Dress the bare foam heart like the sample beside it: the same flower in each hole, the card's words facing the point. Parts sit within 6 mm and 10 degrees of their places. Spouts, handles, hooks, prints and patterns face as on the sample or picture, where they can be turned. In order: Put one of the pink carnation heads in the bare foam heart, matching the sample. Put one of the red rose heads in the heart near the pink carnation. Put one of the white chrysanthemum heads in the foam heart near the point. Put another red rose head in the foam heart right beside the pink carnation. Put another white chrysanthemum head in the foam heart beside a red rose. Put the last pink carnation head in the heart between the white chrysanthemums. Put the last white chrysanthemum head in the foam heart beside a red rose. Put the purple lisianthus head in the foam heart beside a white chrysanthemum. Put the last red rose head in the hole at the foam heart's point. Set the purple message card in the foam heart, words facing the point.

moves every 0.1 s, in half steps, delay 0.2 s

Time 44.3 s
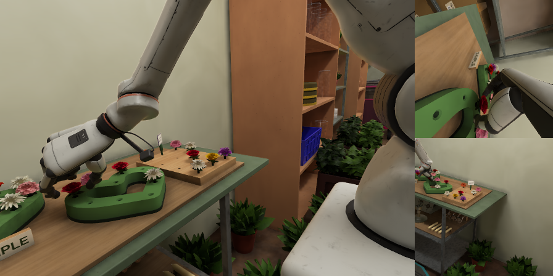C513 R414558388459578547422496438035t521528676i521606678m509562603r486558587l469556580e531434348

R552458571500502498500r500500503l500500501
R562480586r500500503
R566494590r500500503
R568500592502502500500
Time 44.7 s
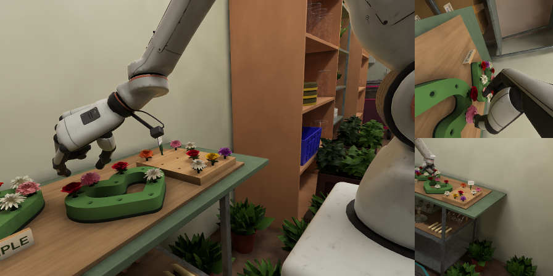C513 R422547399459578547422497438035t521528676i521606678m509561605r486558591l469556584e540430349

R564502590
R566502592502504498500
R566502590
R566502588
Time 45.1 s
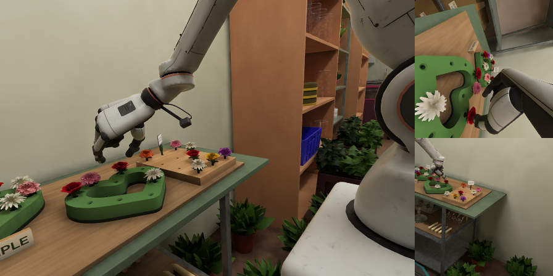C513 R436547419459578548421497439035t521528676i521606678m509561605r486558594l469556584e544431357

R564504590502504498500
R564502590
R564502588
R566500588502502498500
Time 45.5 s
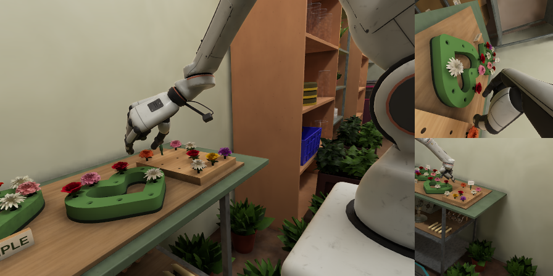C513 R450548439461578549420498440035t521528676i521606678m509561605r486558594l469556584e548433365

R566502588502504498500
R566502590
R564502588502502498500
R560502585502502498500
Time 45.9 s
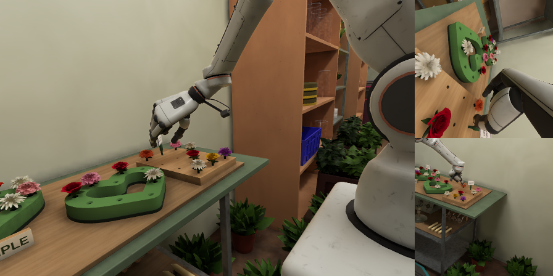C513 R465548459462578550419499441035t521528676i521606678m509561605r486558594l469556584e551438375

R558504579
R546506563
R535508545
R517504524
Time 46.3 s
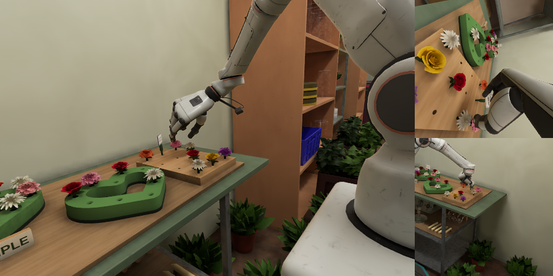C513 R478550477463578551419499441035t521528676i521606678m509561605r486558594l469556584e555444384

R506500508
R500498498
hold
hold
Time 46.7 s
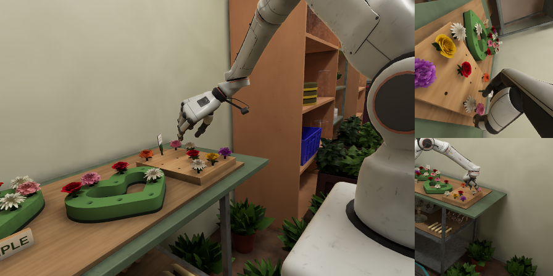C513 R482551483463578551419500441035t521528676i521606678m509561605r486558594l469556584e556446387

hold
hold
R498498496
hold
hold
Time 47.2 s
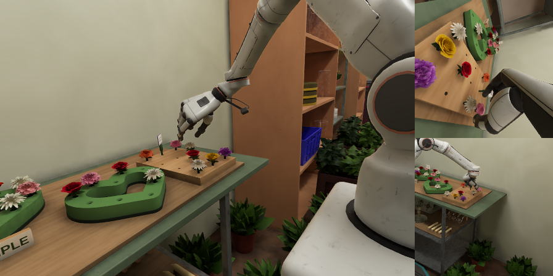C513 R481551482463578551419500442035t521528676i521606678m509561605r486558594l469556584e556446386

hold
R500516498500502500500
R500532498
R500538498
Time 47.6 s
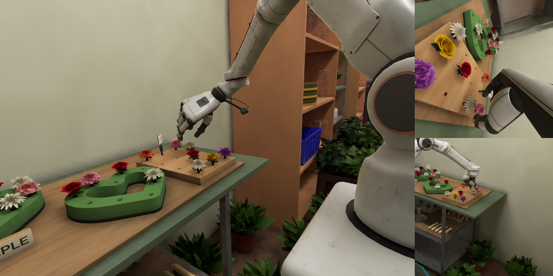C513 R481552482463578551418500442035t521528676i521606678m509561605r486558594l469556584e555446387

R500530500t500503500i500496500
R502522498t501503500l501500500
R502512498t501507499i501492499m500500497r500500497l501500498
R502504498t500501500i500497500m500501500r500499500l501500500
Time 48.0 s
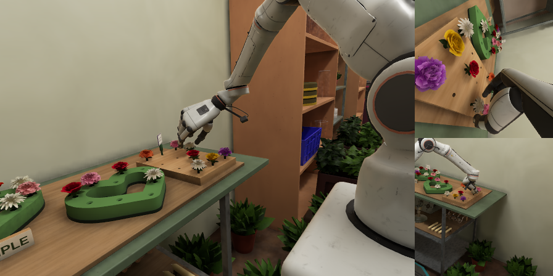C513 R481560482464578551418500442031t521530676i521603678m509561605r486558594l469556584e554449389

Ri499500500l500500501
Rr500500502
R500498498t500501500i500497499
Rt501506499i501492498m500500499r500501498l501500498
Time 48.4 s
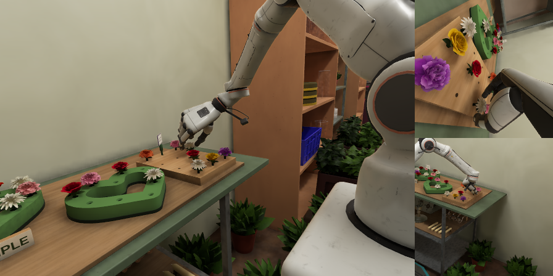C513 R481560482464578552418500442030t521530676i521602678m509562605r486557594l470555584e554450390

Rt501511498i502488498m500500495r500500496l501501496
Rt501513498i501488498r500500496
R500492498m500500495r500500496l501501496
R498466496i501489498m500500496r500500496l501501497
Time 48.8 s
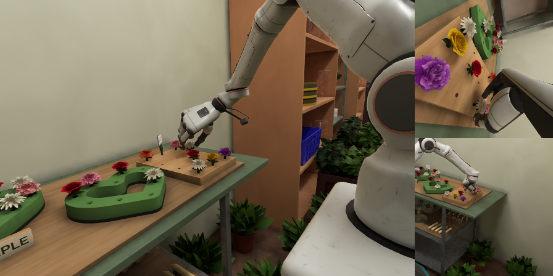C513 R481560482464578552418500442027t521532676i522598678m509562601r486557590l470556581e554450390

R494438488500498500500m500500496r500500496l501501497
R475438461500488498500t501511498m500500496r500501496l500501497
R456460433500480498500t501512498i501490498m500500496r500501496l500500497
R444476419500474500500t501512498i501490498m500500496r499501496l500501497
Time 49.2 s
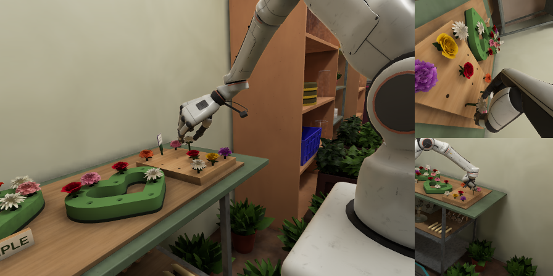C513 R479550479462578550420500439025t521534676i522596677m509562595r486558586l470558577e555445385

R444484417498468500500m500500496r499501496l500501497
R444488417498466498500
R442490415498464500500i501490498m500502498r500502498l500501498
R444492417498464500500
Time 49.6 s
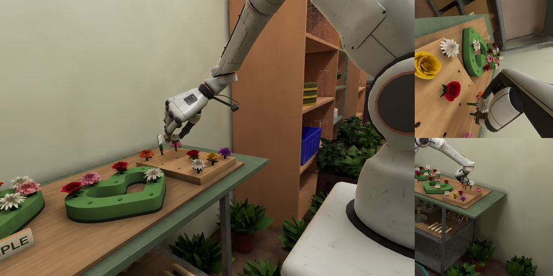C513 R465547460453578541436501423023t521535676i522596677m509562591r486559581l469559573e550442380

R444492417498464500500
R444494419496468500500t501511498i502489498m500500499r499502499
R448498425496474500500
R459508441498482500500
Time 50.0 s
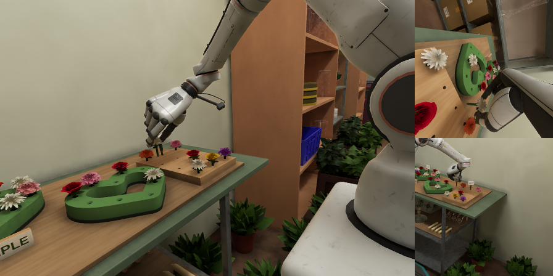C513 R452545442445579527457501410023t521535676i522595677m509564589r486560580l469560572e544442377

R473514461500490500500
R488510480
R498502494498498502500
hold
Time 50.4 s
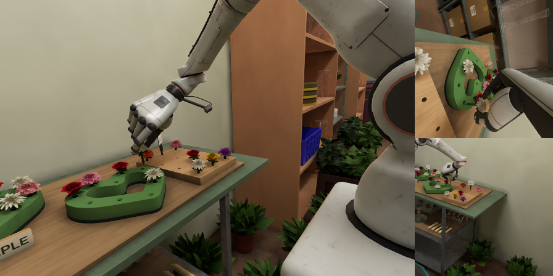C513 R445547432443579522465501406022t522536676i522595677m509564589r485561580l469560572e540443376

R502500500
hold
hold
hold
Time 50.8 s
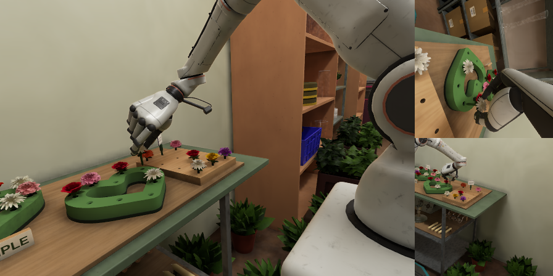C513 R445547432442579521466500406022t522536676i522594677m509564589r485561580l469560572e540444376

hold
hold
R502498500
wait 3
R502504498502500502500
R502512498
R502518498502500502500
R502520498500500502500
